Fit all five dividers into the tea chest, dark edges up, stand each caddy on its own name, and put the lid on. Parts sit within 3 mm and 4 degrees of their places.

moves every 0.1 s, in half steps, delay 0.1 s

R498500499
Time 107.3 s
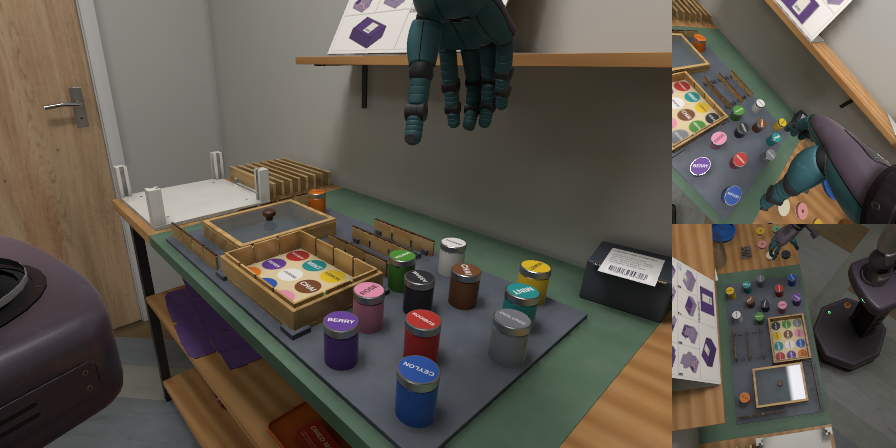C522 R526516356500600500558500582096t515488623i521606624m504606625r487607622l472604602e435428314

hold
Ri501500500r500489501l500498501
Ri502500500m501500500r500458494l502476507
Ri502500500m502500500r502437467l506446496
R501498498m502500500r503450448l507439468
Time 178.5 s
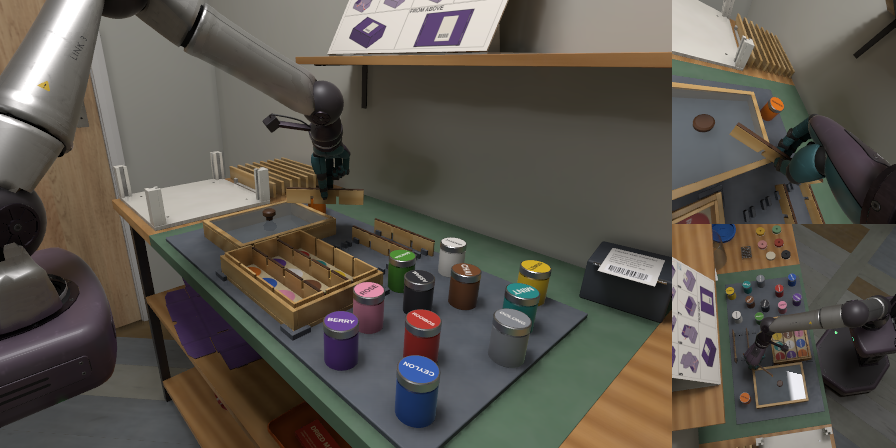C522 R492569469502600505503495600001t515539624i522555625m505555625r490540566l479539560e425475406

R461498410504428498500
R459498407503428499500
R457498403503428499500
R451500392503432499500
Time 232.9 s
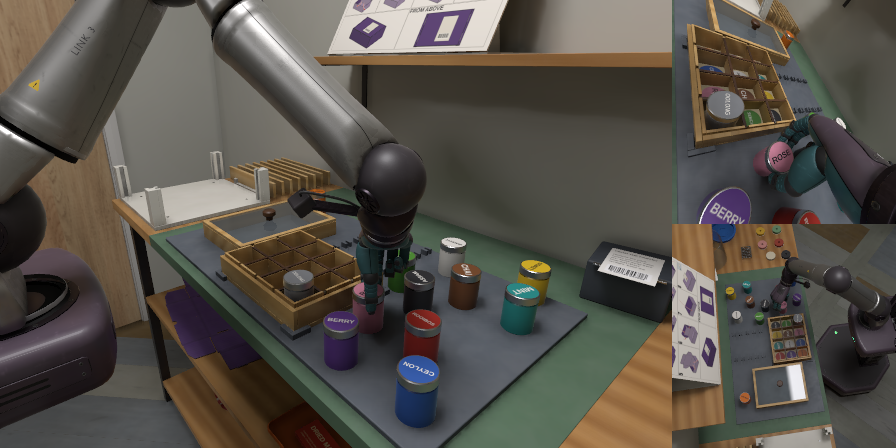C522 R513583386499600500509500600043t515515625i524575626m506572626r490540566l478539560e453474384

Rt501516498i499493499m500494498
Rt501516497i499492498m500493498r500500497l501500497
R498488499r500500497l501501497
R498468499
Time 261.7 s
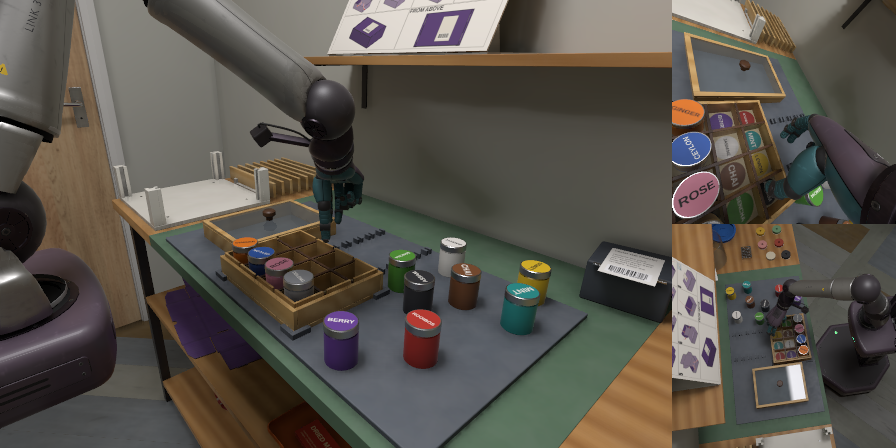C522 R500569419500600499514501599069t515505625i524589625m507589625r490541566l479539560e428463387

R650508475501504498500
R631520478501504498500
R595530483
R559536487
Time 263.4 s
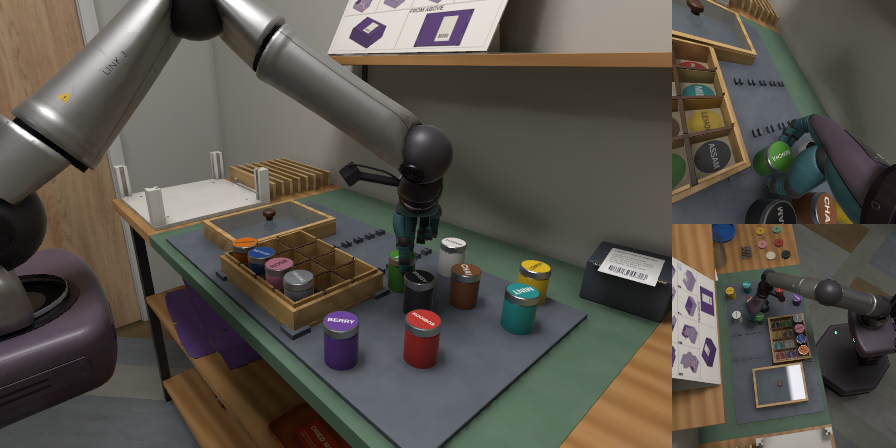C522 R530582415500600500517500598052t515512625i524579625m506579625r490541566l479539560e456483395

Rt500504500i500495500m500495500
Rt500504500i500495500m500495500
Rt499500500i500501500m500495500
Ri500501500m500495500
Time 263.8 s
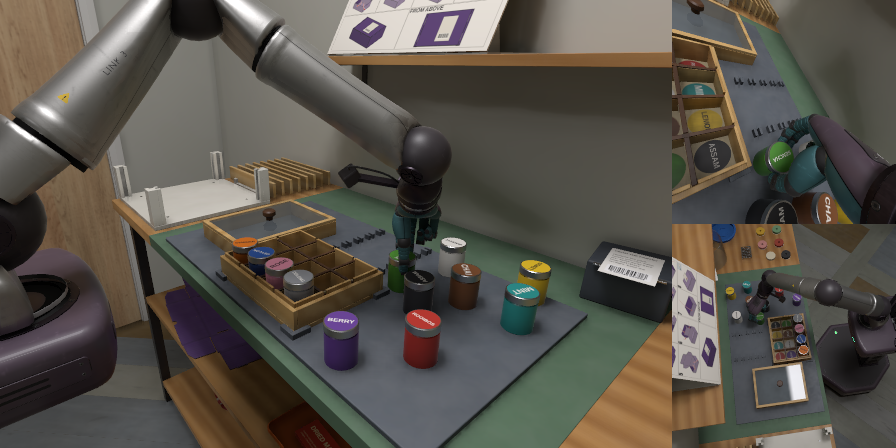C522 R530582415500600500517500598044t515515625i524574626m506573625r490541566l479539560e455483395

Rt500506499i500497499m500499499
Rt501513498i500493499m500498499r500500498l500500498
Rt501517497i499492499m500495498r500500497l501500497
Rt501515498
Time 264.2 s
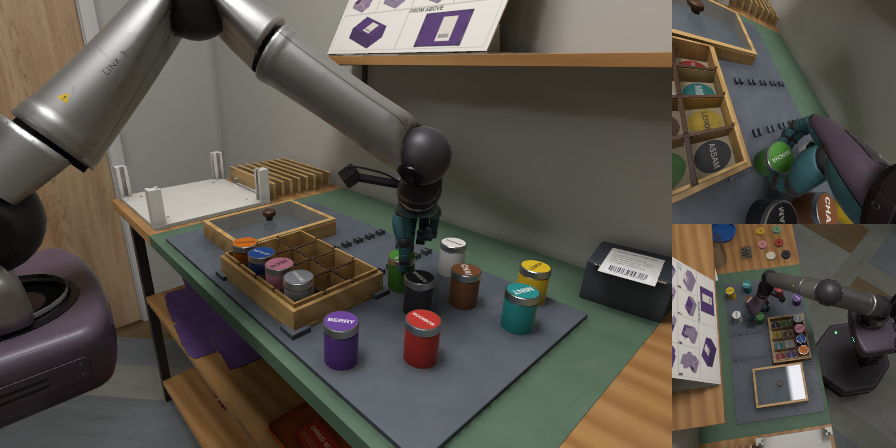C522 R530583415500600500517500598042t515516624i524574625m506572625r490540565l479539559e455483395

R499490497i499491499m499493498r500500497l501501497
R499472497t502514498r500500497
R493446496l500500498
R482420491500496500500i499491498r500500497l500500498
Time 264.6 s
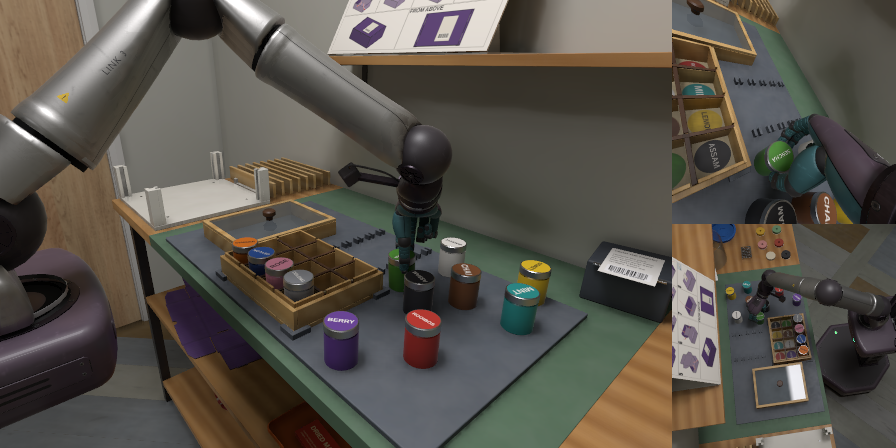C522 R530581415500600500517500598040t515517624i524574626m506571625r490540561l479540555e455482395

R457408483500494500500
R427410469500490500500r500501497l500501498
R397432458499490502500
R376458449499488502500
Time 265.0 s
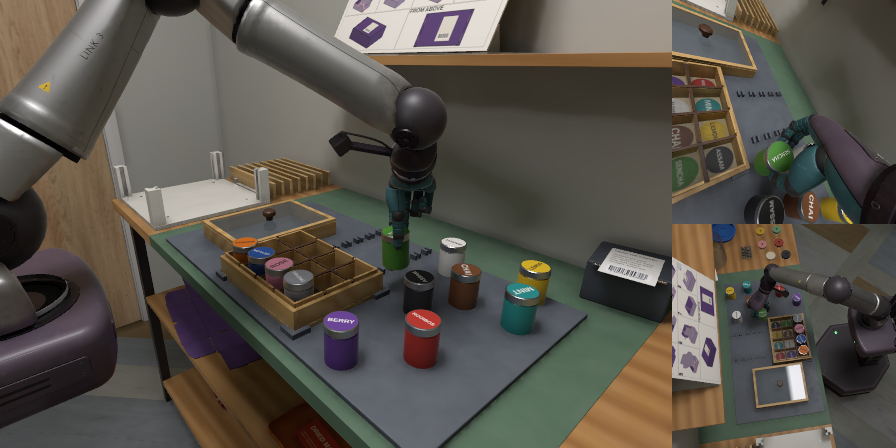C522 R525569413501600500515500599040t515517624i524573625m506570625r490541558l479540553e447474392

R374484448t501515498r499501499l500501499
R384502452
R406516461501496503500
R433522471m501495499r500501499l500501499
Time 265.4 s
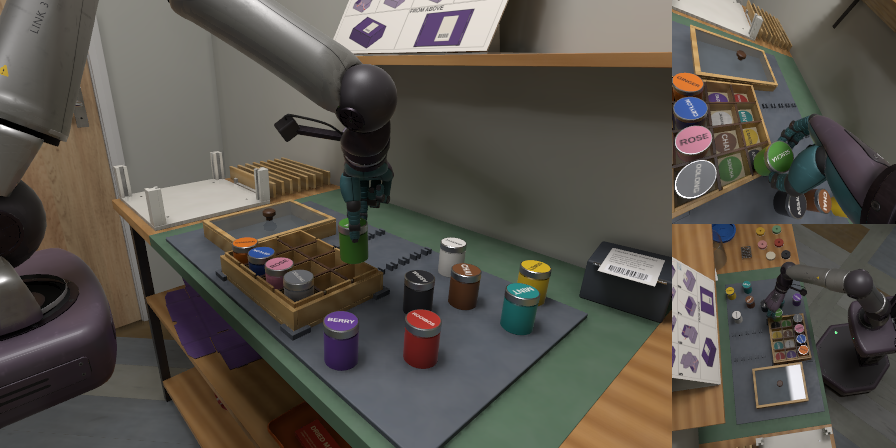C522 R506564405500600500510500600040t515517624i524573625m506570625r490542557l478541552e434464384

R459522482
hold
R490506496500500500500
hold
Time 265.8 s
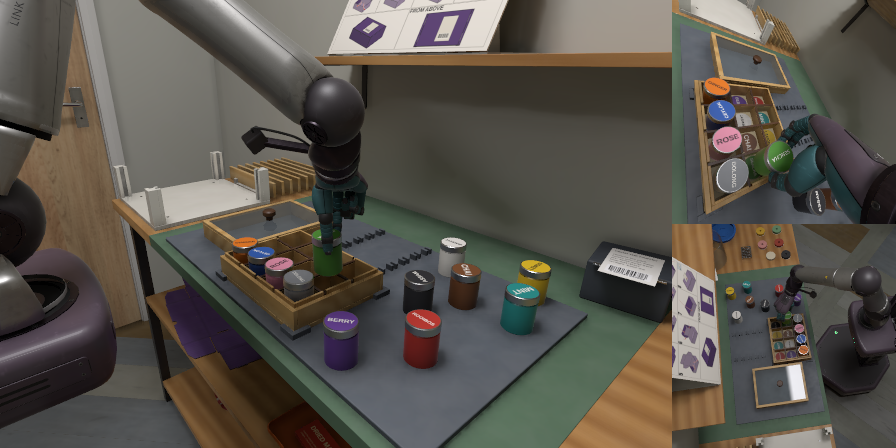C522 R497567401499600500509500600040t515517624i524573625m507571625r490543556l478542551e430461381

hold
hold
R503508499496500502500
R506520499492500505500
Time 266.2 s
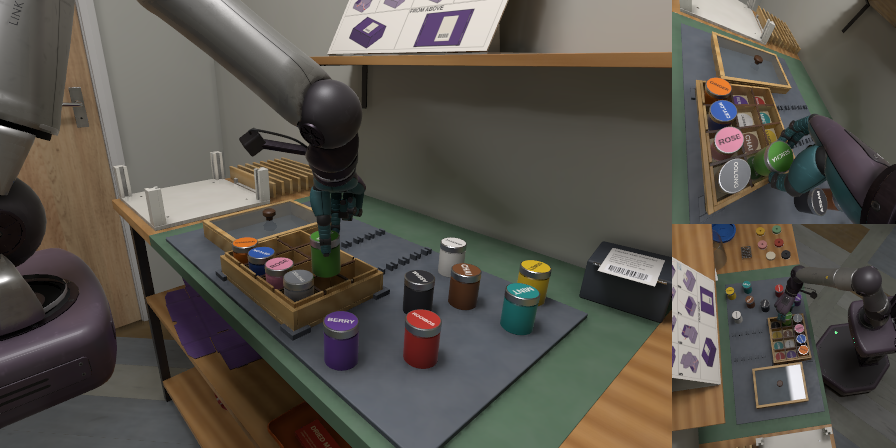C522 R497567401500600500509500600040t515517624i524573625m507571625r490543556l478542551e430461381

R504538500
R503550499
R501556498
R501554498
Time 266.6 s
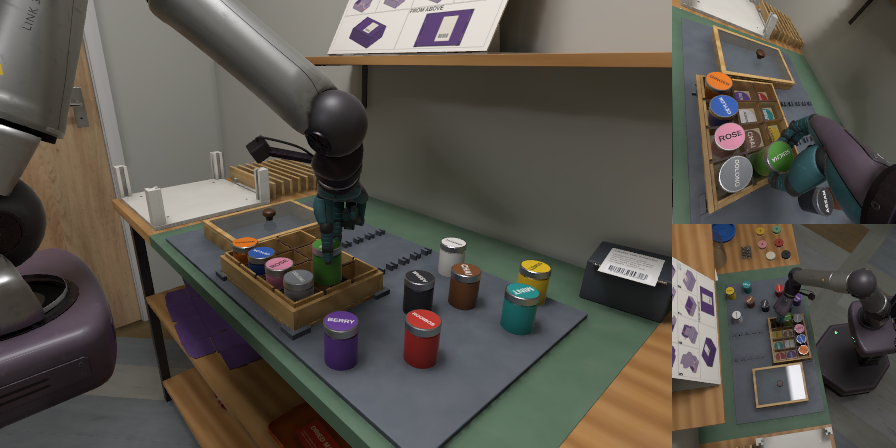C522 R497572402497600497509503600040t515517624i524573625m507571625r490543556l478542551e433464384

R498544499
R499532497
R498518499
hold
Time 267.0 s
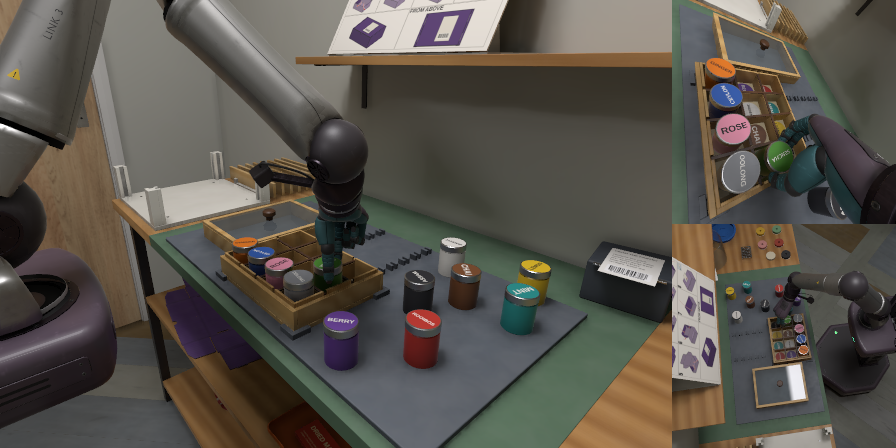C522 R498580402497600497509503600040t515517624i524573625m507571625r490543556l478542551e438467387

hold
hold
R499498497
hold
Rt502515497
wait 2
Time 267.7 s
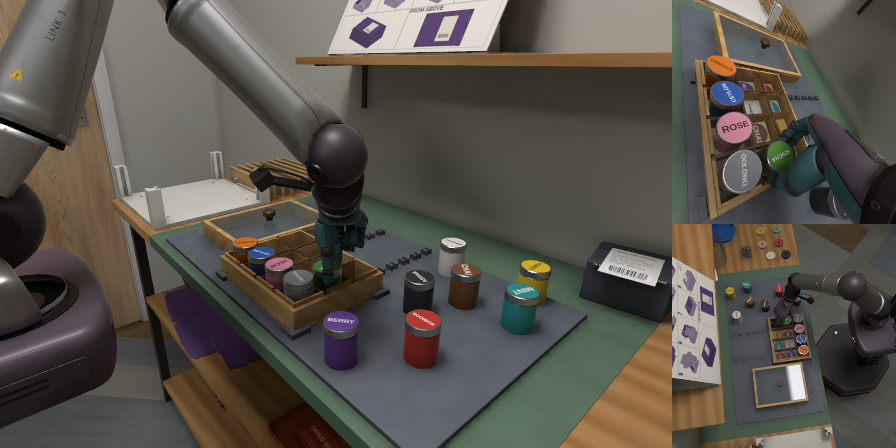C522 R498581402497600497509503600040t515517624i524573625m507571625r490543556l478542551e438467388

hold
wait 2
Rt502511499i499494499m500496499
R498500499t500503500i500498500m500499500
R500502500t500499500i500501500m500501500
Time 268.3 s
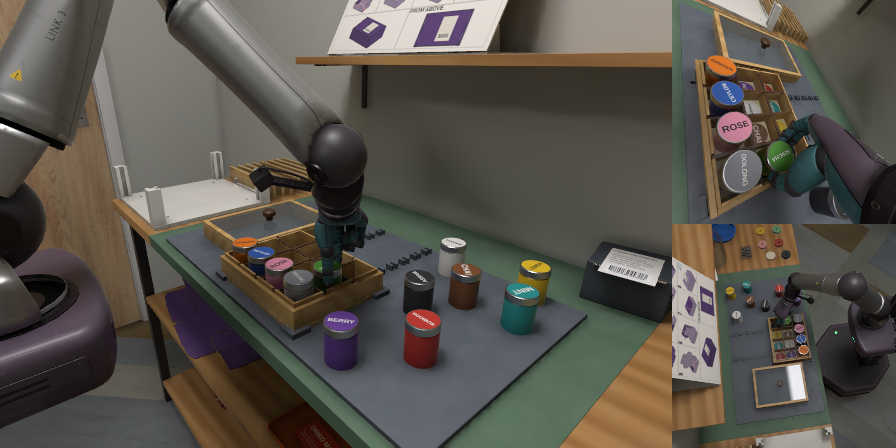C522 R498581401497600497509503600041t516517624i524574625m507571625r490543556l478542551e438467388

Rt500497500i500503500m500504500
Rt500495500i500506500m500507500
Rt500486500i500514500m500517500r500498503l500500503
Rt499491500m500514500r500498506l501498505
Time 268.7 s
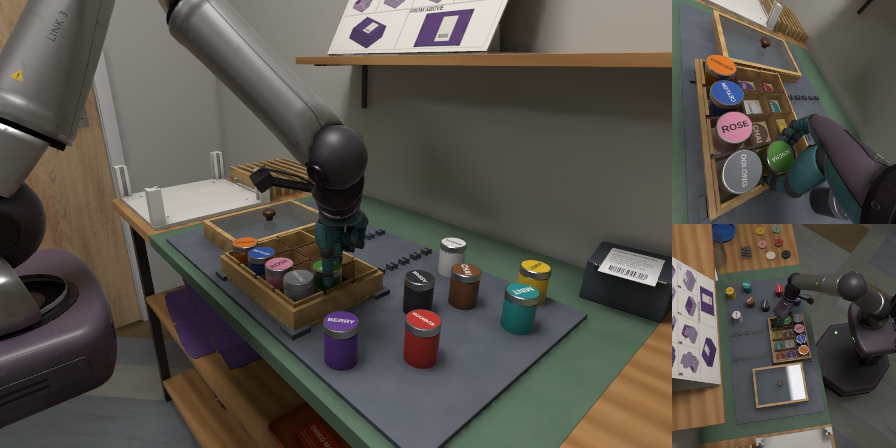C522 R498581402497600497509503600050t516512624i524578625m507576625r490543556l478542551e439468388

Ri499507500r500499504l501497506
Rr500500502l500499503
Rt500501500r500500502l500500502
Rl500500502
Rr500500502
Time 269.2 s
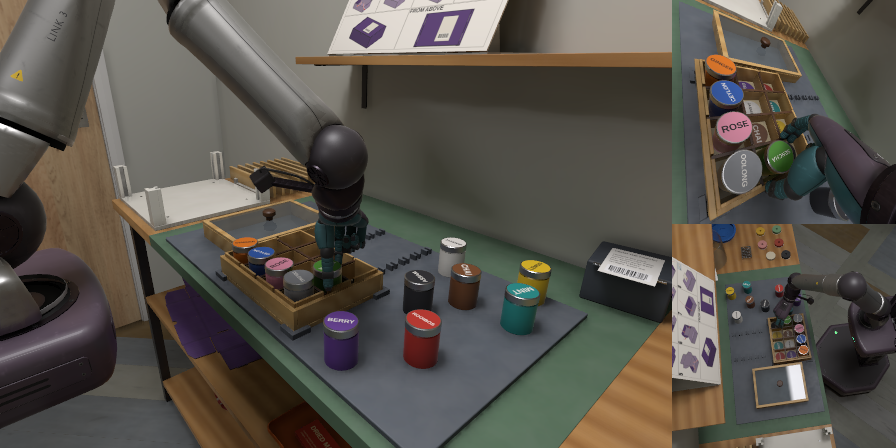C522 R498581402497600497509503600069t515505624i524588626m507588625r490541562l478540557e439468388

R499494497r500500502
R502478497r500500502l501500501
R511460497r500500502
R539442498r500500502l501499501
R568436500
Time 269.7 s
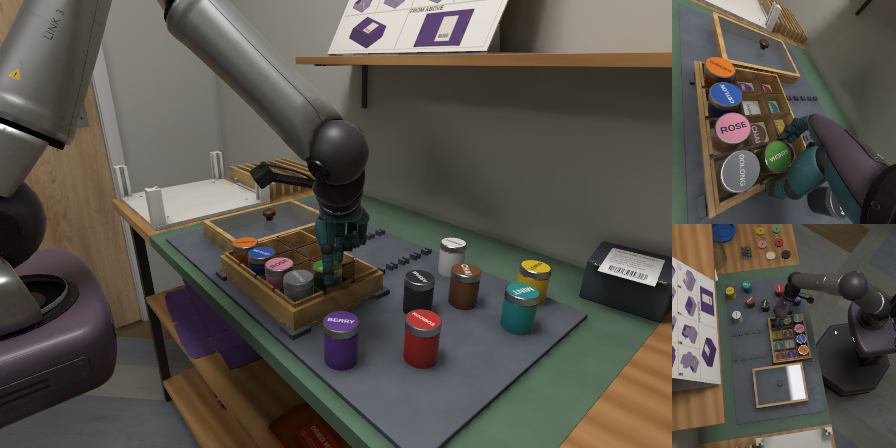C522 R498579401498600497509503600068t515505624i524588626m507588625r490541565l479540559e438467387

R604446498503500499500
R631464496
R647484494504500498500
R653494496
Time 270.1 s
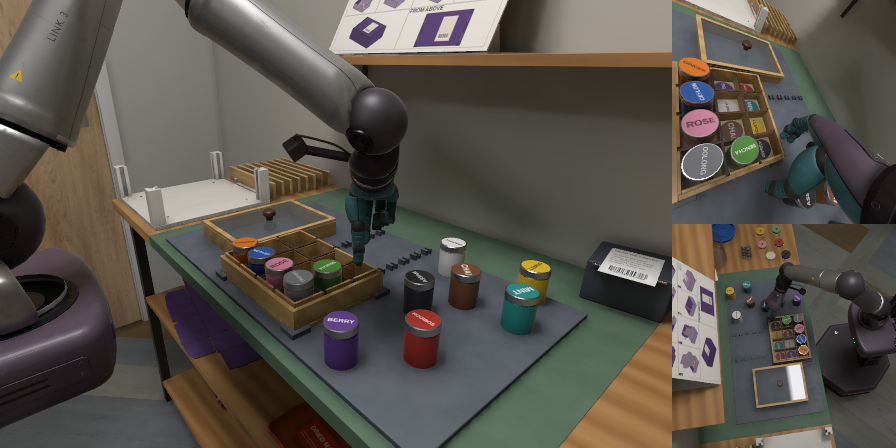C522 R512570402498600498509503600068t515505624i524588626m507588625r490540566l479539560e443469387

R655500497504500498500
R649504498504500498500
R636512497
R614522498502500497500
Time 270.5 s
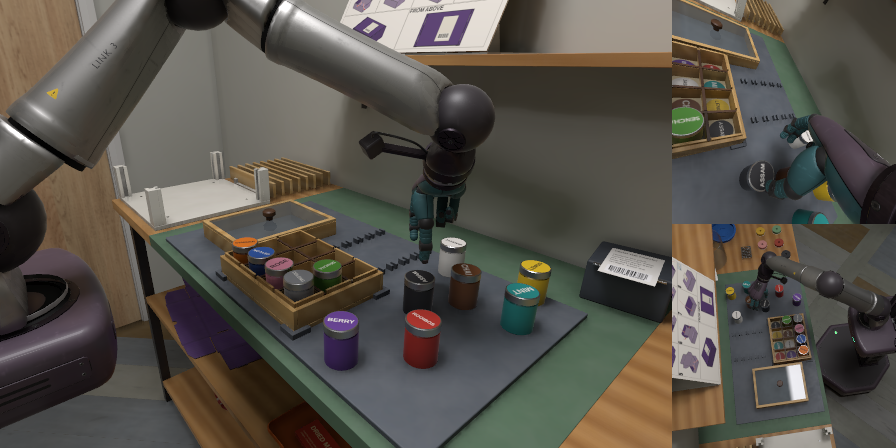C522 R537569401498600499509501600068t515505624i523588626m507588625r490540566l479539560e460482388

R581530498
R548532499
R522522499
hold
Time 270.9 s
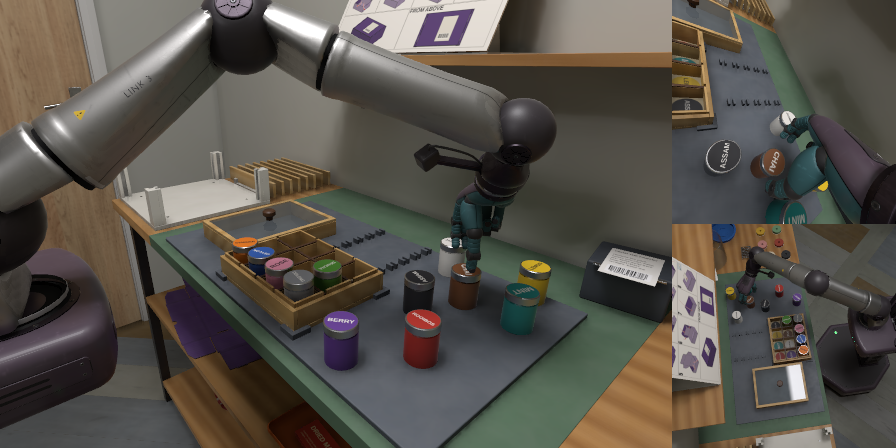C522 R553574401499600499508501600068t515505624i523588626m507588625r490540566l479539560e472494386

hold
hold
R498500499
hold
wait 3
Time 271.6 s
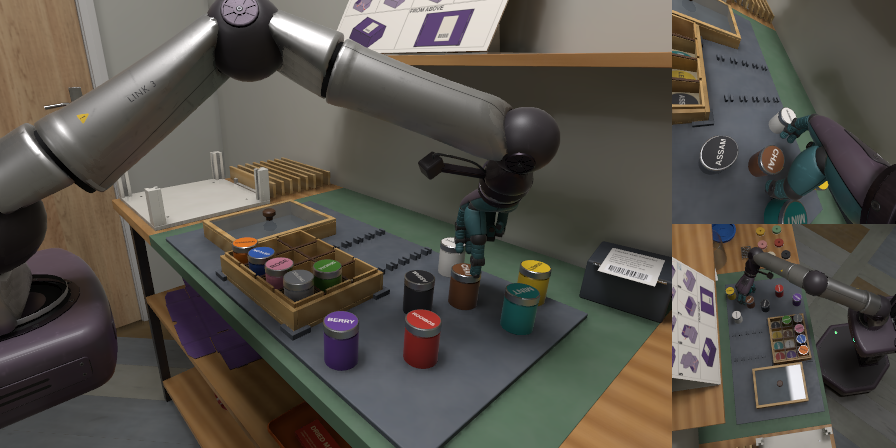C522 R554575401500600500509500600068t515505624i523588626m507588625r490540566l479539560e473495385

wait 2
R497514501t500505500i500496500m500495500
R497528501
R497540501i500496500m500495500
R497538501t500504500i500496500m500495500
R497528498t500504500i500496500m500495500
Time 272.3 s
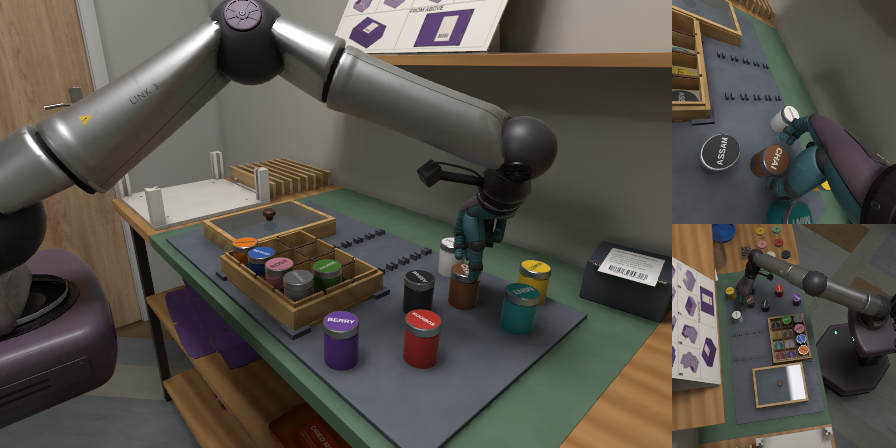C522 R554579402500600500509500600060t515510624i523584626m507584625r490540566l479539560e474496386

Rt500504500i500495500m500495500
Rt500504500i500495500m500495500
Rt500504500i500495500m500495500
Rt500504500i500495500m500495500
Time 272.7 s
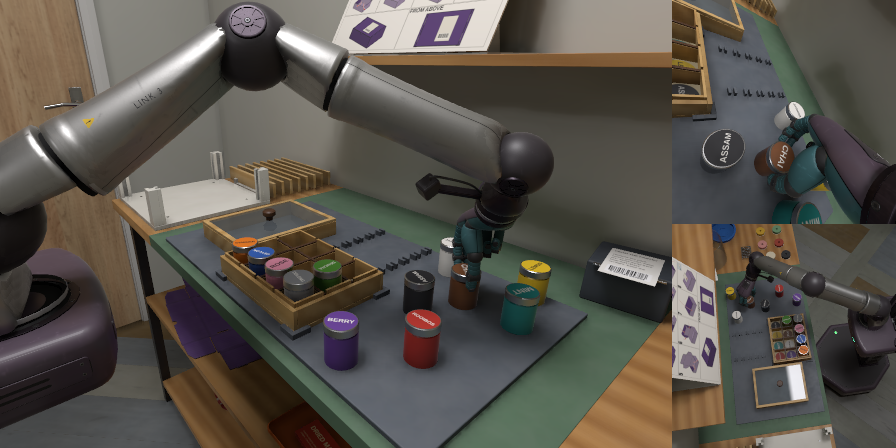C522 R553582401500600500509500600049t515514624i523579626m507578625r490540566l479539560e474498386

Rt500504500i500495500m500495500
Rt500500499i500499500m500499500
Rt500506499i500498499m500498499r500500499l500500499
Rt501512498i500496499m500496498r500500497l500500498
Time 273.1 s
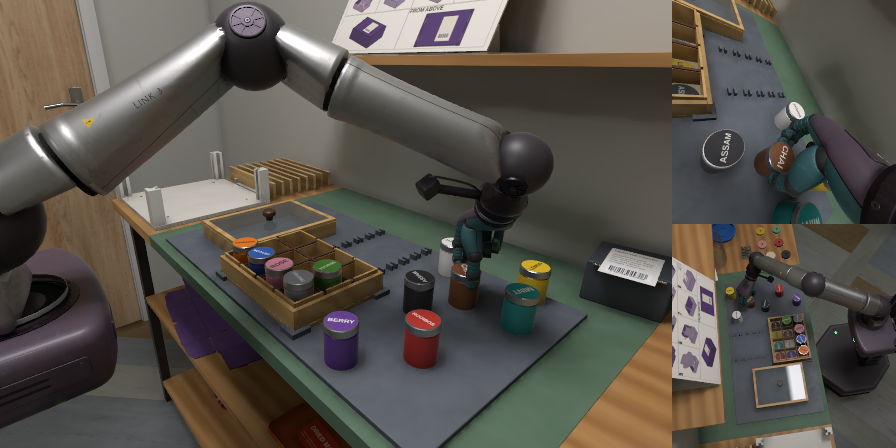C522 R553582401500600500509500600044t515516625i524575626m507574626r490540566l479539560e474498386

Rt501516498i499493499m500494498l501500497
Rt501514498r500500497
Rt501514498i499492499m499493499r500500497l501501497
R498486499r500500497
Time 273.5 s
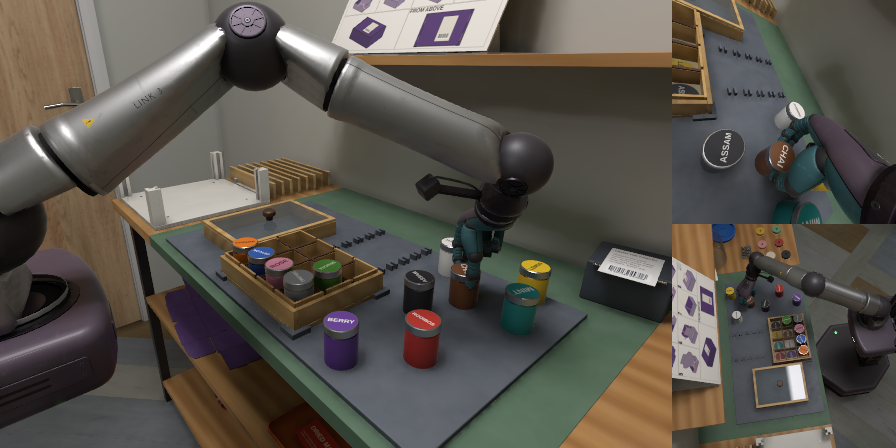C522 R553583401500600500509500600042t515518624i524575625m507574625r490540563l479539557e474498386

R498468499r500500497l500500498
R498436499m500493498r500500497l500500498
R498404499
R483384501r500501497l500501498
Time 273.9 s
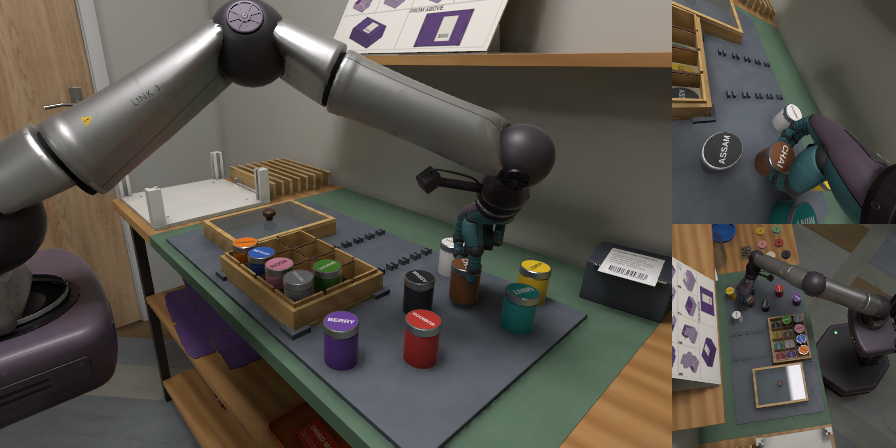C522 R553579401500600500509500600041t515518624i524574625m506573625r490540560l479539554e473496386

R455380508
R417402512
R381438518t500515498r499501499l500501499
R354470523
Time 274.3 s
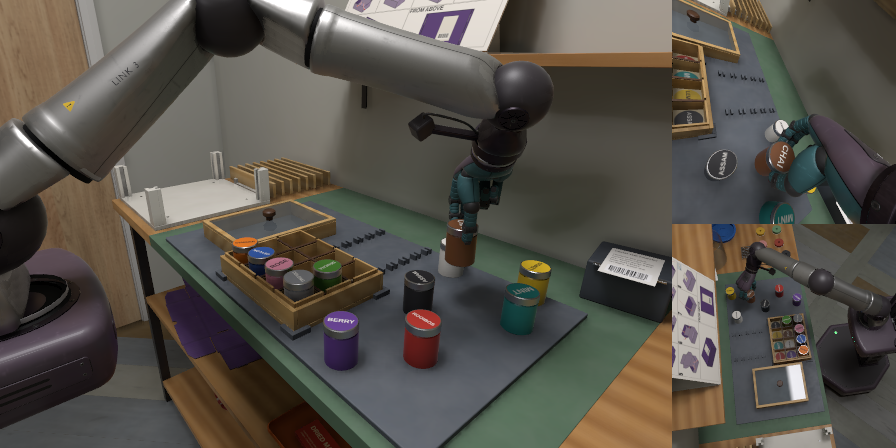C522 R548561402500600500509500600041t515518624i524574625m506573625r490541557l479540552e466486386

R341490526502500501500
R336496526r500502499l500501499
R334500525
R334500525500500500500
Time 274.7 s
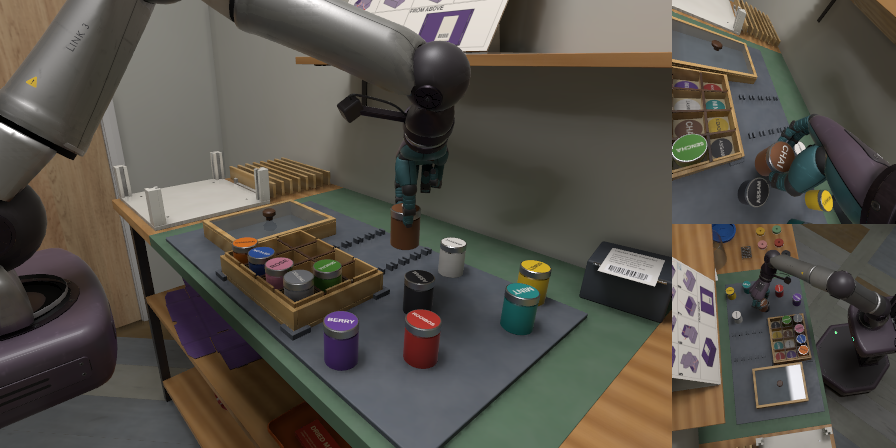C522 R525557406500600501509499600041t515518624i524574625m506573625r490542556l478541551e446471388

R334500525
R350512523
R375534517
R413550512
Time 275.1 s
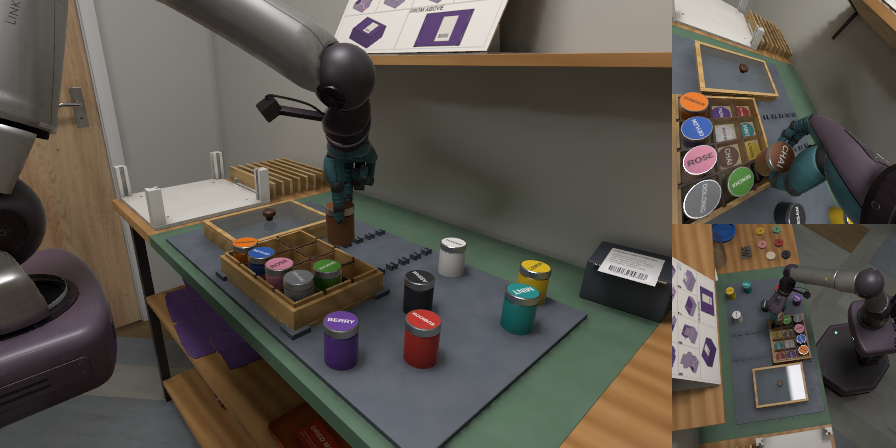C522 R499558411501600501509499600041t515518624i524574625m506573625r490543556l478542551e425460381

R451554507
R477544502
hold
hold
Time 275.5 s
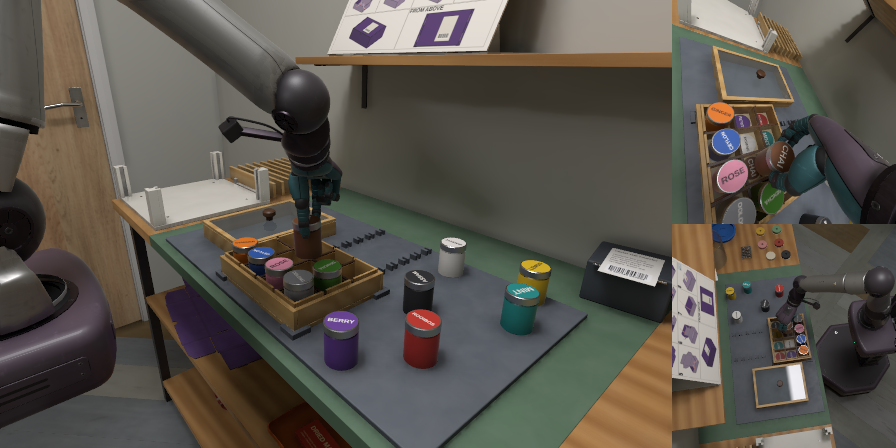C522 R488566413501600500509500600041t515518624i524574625m506573625r490543556l478542551e421458379

hold
hold
R499510497498500503500
R499520497494500506500
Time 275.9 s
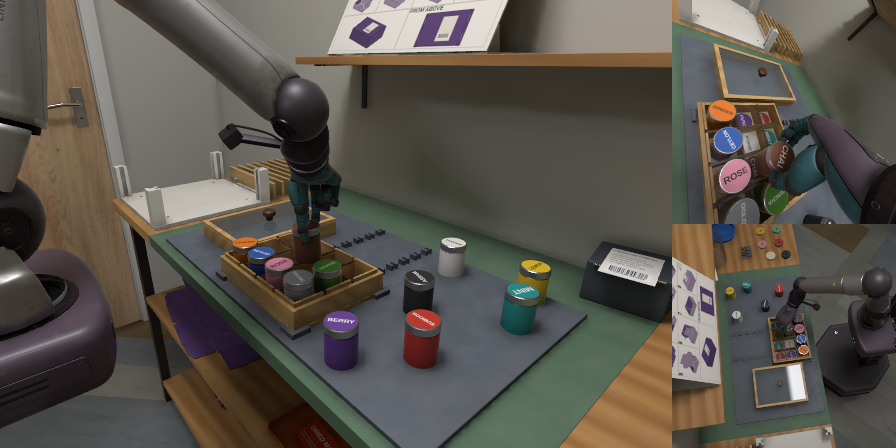C522 R488567413500600501509499600041t515518624i524574625m506573625r490543556l478542551e422459380

R500538500
R500550500
R499556497
R499554497
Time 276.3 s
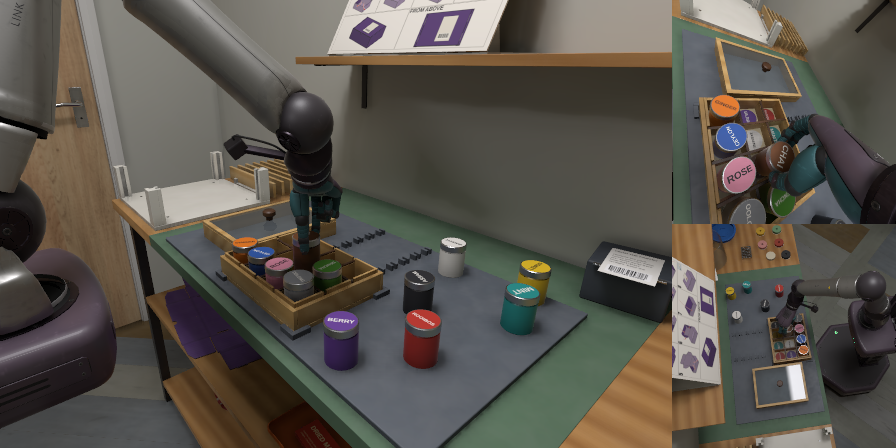C522 R488573413498600498509502600041t515518624i524574625m506573625r490543556l478542551e425461384

R499544497
R499532497500500500500
R499518497
hold
